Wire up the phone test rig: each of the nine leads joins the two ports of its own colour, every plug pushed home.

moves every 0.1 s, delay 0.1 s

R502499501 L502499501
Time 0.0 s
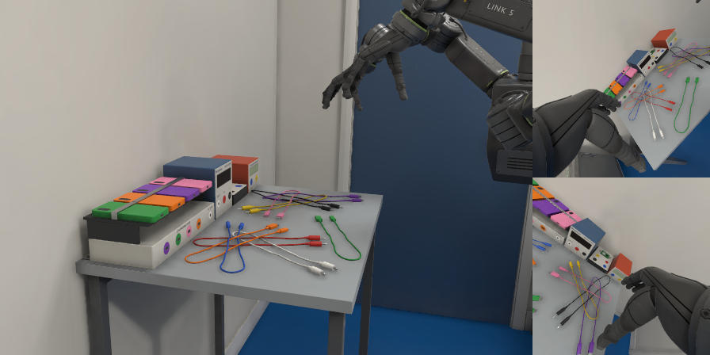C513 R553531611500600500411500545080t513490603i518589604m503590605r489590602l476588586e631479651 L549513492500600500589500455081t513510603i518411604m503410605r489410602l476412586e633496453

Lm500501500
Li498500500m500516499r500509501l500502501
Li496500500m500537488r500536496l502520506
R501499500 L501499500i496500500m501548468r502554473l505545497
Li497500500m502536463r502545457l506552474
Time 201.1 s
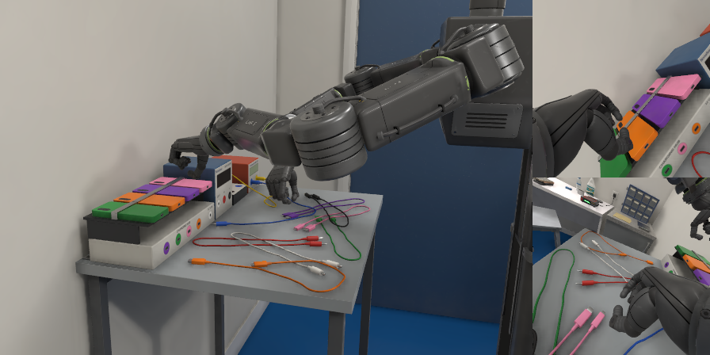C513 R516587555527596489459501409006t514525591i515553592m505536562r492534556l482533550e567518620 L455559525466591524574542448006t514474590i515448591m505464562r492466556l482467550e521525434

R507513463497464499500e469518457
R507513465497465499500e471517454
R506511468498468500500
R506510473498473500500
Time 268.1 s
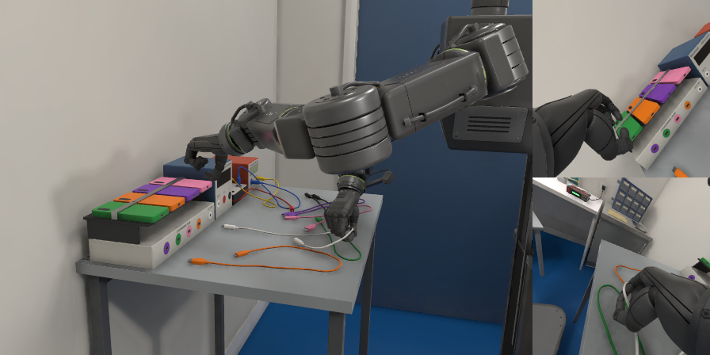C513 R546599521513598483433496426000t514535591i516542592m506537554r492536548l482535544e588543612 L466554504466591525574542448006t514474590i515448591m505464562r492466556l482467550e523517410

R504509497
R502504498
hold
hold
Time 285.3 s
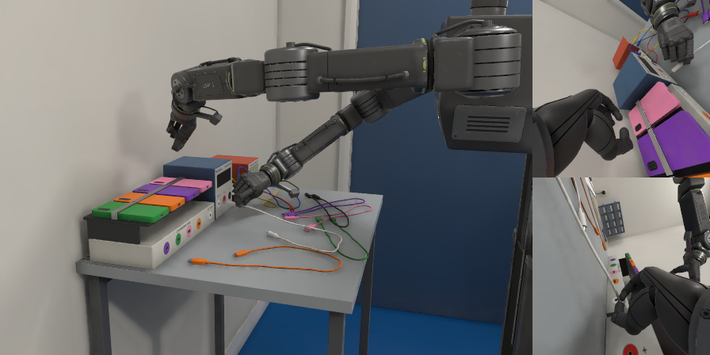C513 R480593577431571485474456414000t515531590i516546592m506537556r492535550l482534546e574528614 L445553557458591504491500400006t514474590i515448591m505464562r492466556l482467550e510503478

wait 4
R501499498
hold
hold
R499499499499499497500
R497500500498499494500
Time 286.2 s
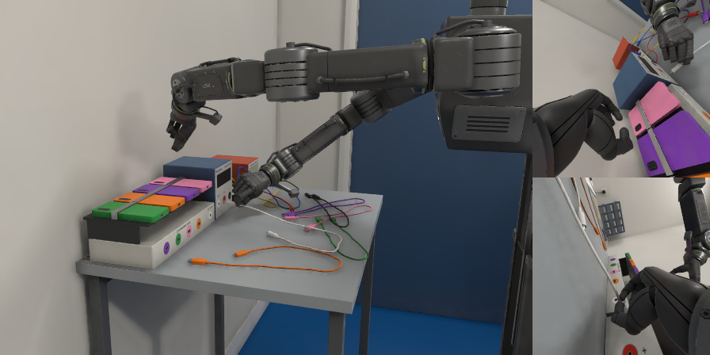C513 R480593577432572484473456414000t515531590i516546592m506537556r492535550l482534546e574528614 L446553557458591504491500400006t514474590i515448591m505464562r492466556l482467550e510504478

R495499501498498492500
R494499502498498491500
R495499502498498492500
R496499501498498494500
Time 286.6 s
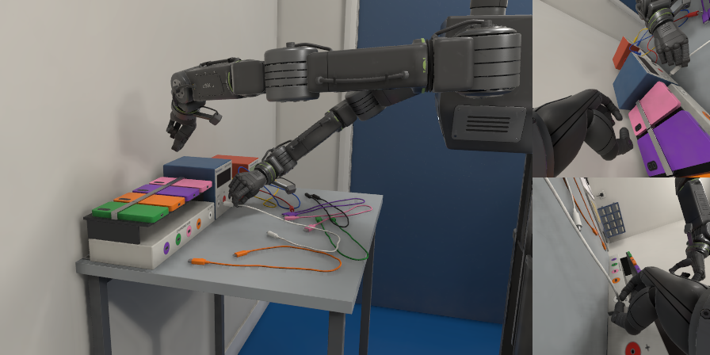C513 R478594577440578481471456415000t515531590i516546592m506537556r492535550l482534546e569525612 L445553557458591504491500400006t514474590i515448591m505464562r492466556l482467550e510504478

R496499500
R497499500
R497499500501500500500
R497499500501501501500
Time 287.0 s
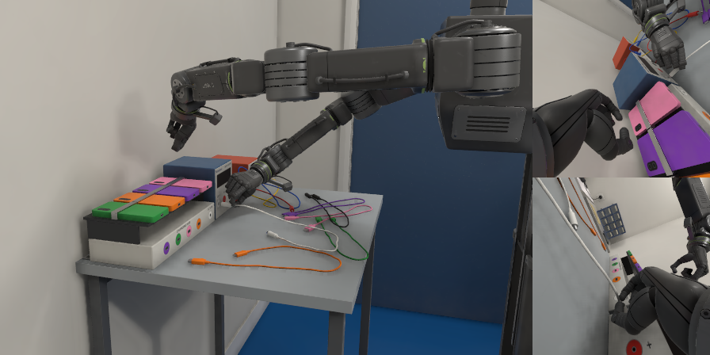C513 R477594578442579480471456415000t515531590i516546592m506537556r492535550l482534546e567524610 L445553557458591504491500400006t514474590i515448591m505464562r492466556l482467550e510503478

R497499501501501502500
R497499501501501503500
R497500501501501504500
R496500501501501504500
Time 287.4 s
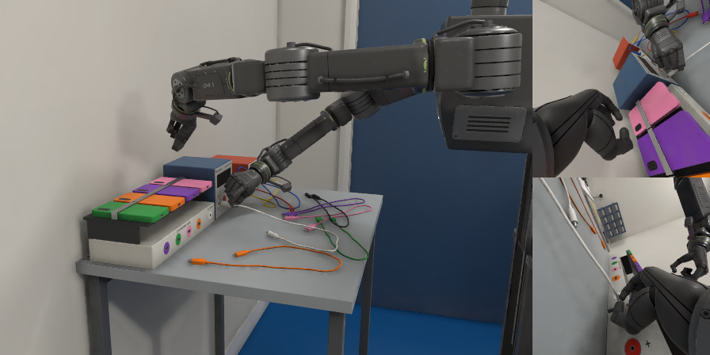C513 R476594578439577481472456415000t516531590i516546591m506537556r492535550l482534546e567525610 L446552557458591504491500400006t514474590i515448591m505464562r492466556l482467550e510504478

hold
Rt500504498i501496498m500500499l500500499
Rt499505498r500500499
Rm500500498
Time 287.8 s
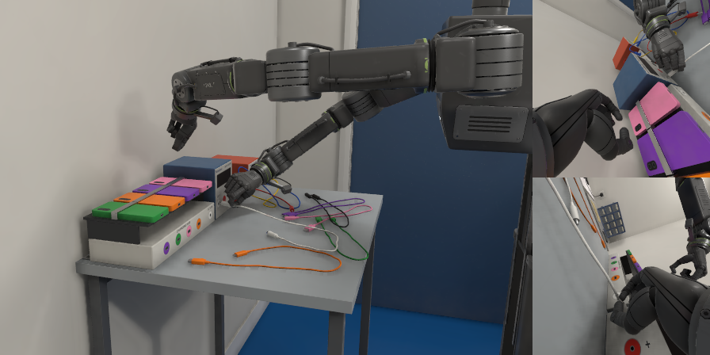C513 R476594578438576481472456415000t516531590i516546591m506537556r492535550l482534545e567526610 L446552557458591504491500400006t514474590i515448591m505464562r492466556l482467550e510504479

Rr500501498l500501499
Rm500501499
R497498502t499506497i500494498m500501499
R496498502501501501500r500500499l500500499
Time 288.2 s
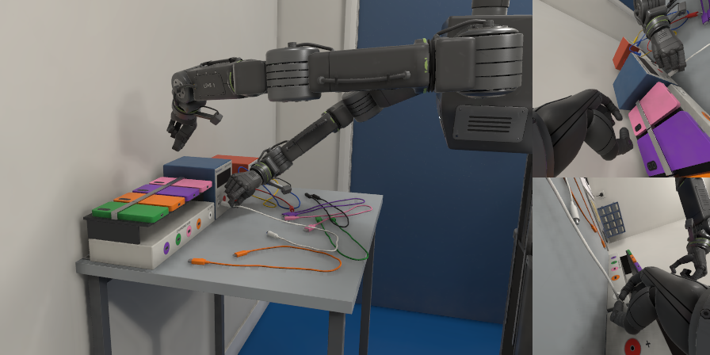C513 R476594578438576481472456414000t516531590i516546591m506538554r492536548l481535544e567526610 L446552557458591504491500400006t514474590i515448591m505464562r492466556l482467550e510504479

R495498503501501502500i501494498m500500499
R493499504
R492500505
R491501505
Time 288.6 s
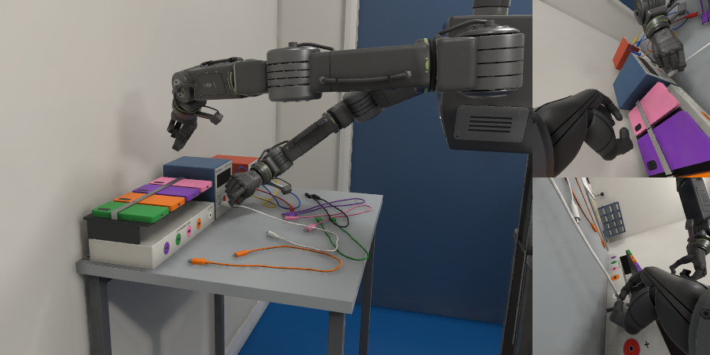C513 R476594578436575482473456414000t517531590i517546591m506537553r492536548l481535543e567527609 L446552557458590504491500400006t514474590i515448591m505464562r492466556l482467550e510504479

R490501505
R489500504
hold
R490497506
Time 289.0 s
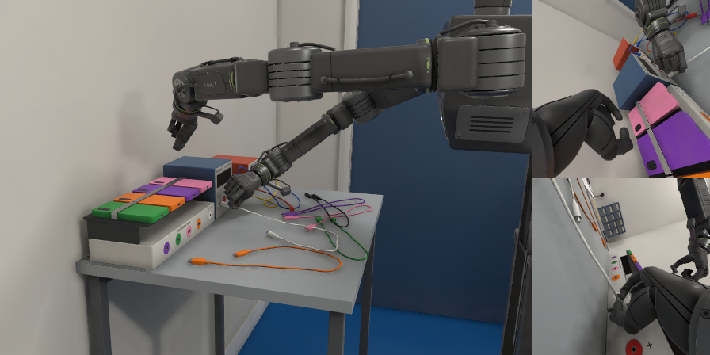C513 R475595577436575482473456414000t517531590i517546590m506537553r492536548l481535543e566528608 L446552556458590504491500400006t514474590i515448591m505464562r492466556l482467550e511504479

hold
hold
R492497508
hold
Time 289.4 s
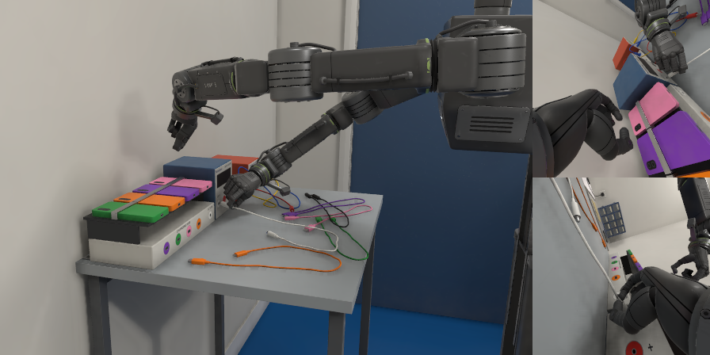C513 R475594577436575482473456414000t518531590i517546590m506537553r492536548l481535543e566528608 L446552556458591504491500400006t514474590i515448591m505464562r492466556l482467550e511504479

hold
R495496508
R498495508
R498495509
